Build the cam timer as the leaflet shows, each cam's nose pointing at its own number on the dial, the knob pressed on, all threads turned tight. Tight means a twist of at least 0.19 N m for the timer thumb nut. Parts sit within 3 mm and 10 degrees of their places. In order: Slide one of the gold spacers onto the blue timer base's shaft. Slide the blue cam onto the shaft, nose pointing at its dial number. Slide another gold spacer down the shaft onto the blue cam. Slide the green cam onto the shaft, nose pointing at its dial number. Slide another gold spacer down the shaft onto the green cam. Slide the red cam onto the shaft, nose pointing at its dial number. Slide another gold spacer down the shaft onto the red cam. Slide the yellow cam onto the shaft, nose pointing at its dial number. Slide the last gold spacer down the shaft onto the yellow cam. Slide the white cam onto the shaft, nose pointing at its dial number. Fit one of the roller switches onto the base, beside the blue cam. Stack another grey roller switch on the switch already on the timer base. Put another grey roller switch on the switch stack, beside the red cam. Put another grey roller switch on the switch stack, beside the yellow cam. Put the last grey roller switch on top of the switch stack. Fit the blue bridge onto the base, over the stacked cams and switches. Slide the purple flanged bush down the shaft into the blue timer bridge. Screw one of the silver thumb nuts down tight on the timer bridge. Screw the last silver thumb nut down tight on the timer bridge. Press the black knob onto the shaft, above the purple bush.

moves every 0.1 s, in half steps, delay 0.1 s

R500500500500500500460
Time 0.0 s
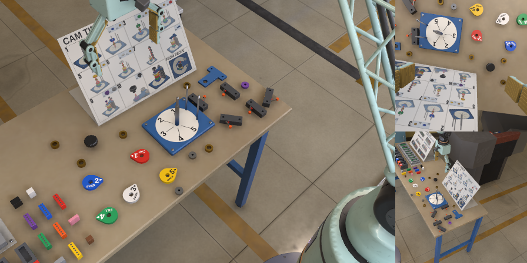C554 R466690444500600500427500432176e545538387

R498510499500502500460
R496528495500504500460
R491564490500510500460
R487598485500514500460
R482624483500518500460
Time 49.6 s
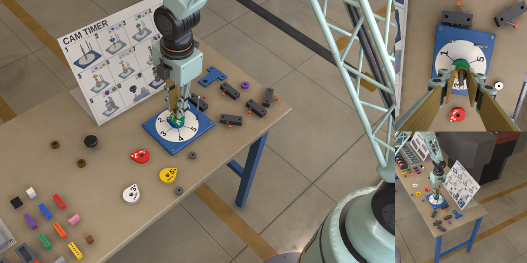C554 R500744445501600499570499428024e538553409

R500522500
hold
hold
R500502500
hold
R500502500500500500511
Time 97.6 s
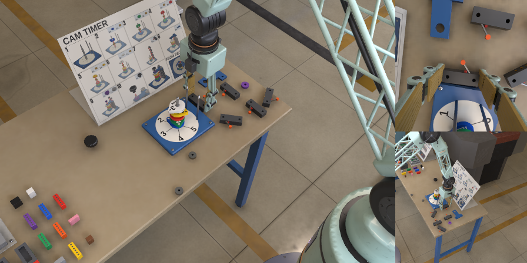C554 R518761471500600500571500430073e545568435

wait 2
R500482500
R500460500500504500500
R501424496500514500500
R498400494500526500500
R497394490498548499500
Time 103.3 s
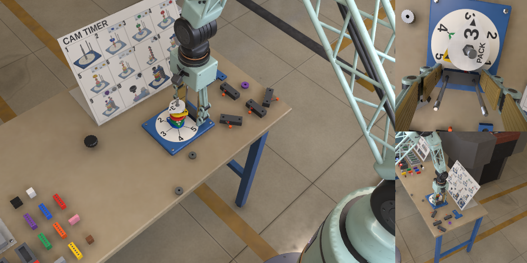C554 R511758455500600500432500573084e539563424

hold
R500484500
R500462500
R500428500
R500402500
R502382499
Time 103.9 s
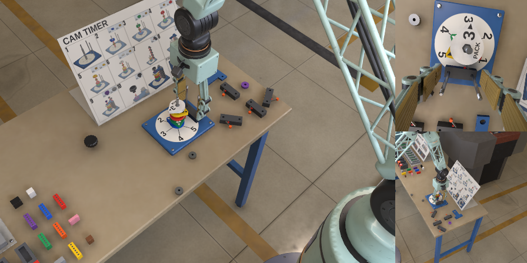C554 R510747455500600500432499573084e542557420

R504380499499498498500
R515398500498492499500
R527426500498484499504
R544468501498474499500
R558508499498466499500
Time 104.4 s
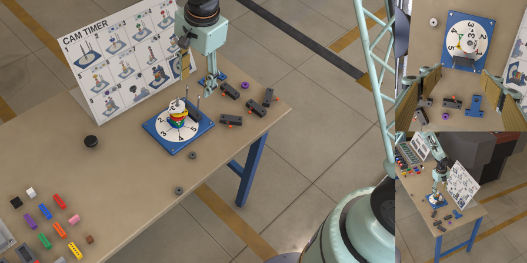C554 R515722455499600501426499567088e557540405

R575548498499458498500
R587570498499452498500
R587576496499450498500
R579572497499456498500
R561560496501466498500
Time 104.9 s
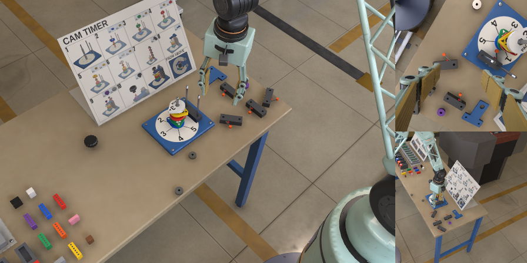C554 R535736454499600499405499532088e563542414

R546552499501474498500
R531548499501482498500
R521546500501488498500
R510538499
R504528499
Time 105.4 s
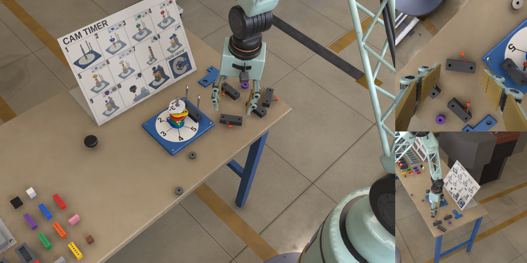C554 R545750454499600500401499514088e563550426

R502516499
hold
hold
hold
R500510500
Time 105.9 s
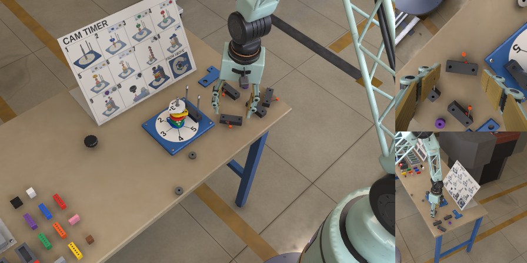C554 R545752454500600500401500514088e561554429

R499522498
R498532501
R498534501
R500530500
R500522500
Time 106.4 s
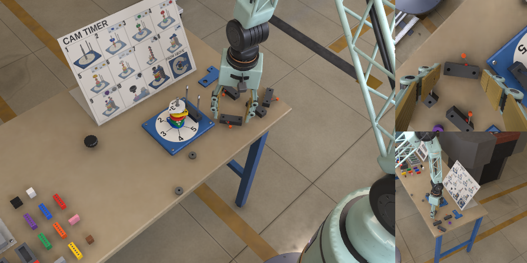C554 R545759454500600500401500514088e558558433

hold
hold
hold
R500500500500500500475
hold
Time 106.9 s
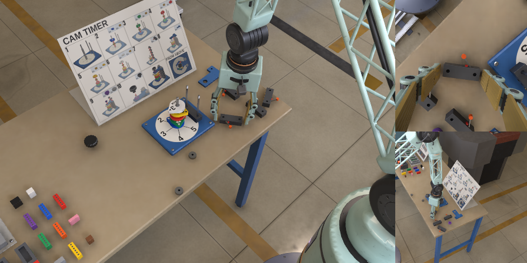C554 R545761454500600500401500514088e557560435

hold
hold
hold
hold
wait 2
R500482500
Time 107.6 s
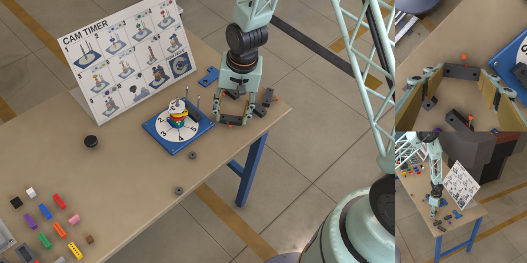C554 R545761454500600500401500514073e557561435

R498458501500502500500
R491422499500506500500
R477398501500514500500
R457384503499526498500
R435388507498538499500
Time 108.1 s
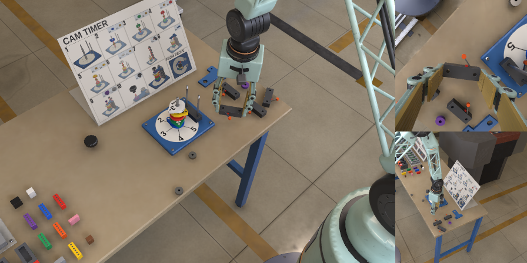C554 R543747454499600501402499519073e562549424

R416402511498550499500
R407418512498556501500
R411440511499552502500
R423462509499546502500
R439490506499536504500
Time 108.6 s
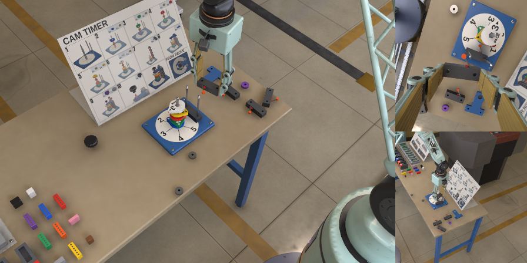C554 R522722456502600500419501558073e561538406

R456514505499526504500
R476528503501514504500
R492528500
R498516501501500502500
R500506500
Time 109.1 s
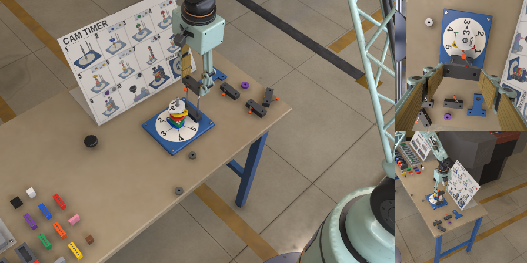C554 R513725457500600500432500574073e555542408

hold
hold
R502506499
R502514499
R500520500
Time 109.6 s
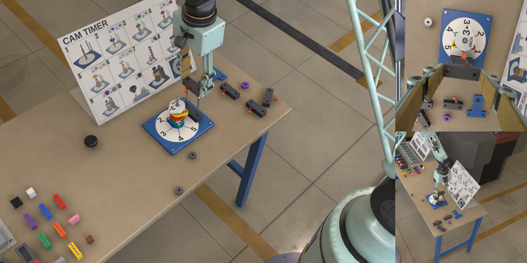C554 R513726457500600500432500573073e555542408

R500524500
R500542500
R500562500
R500578500
R499578498
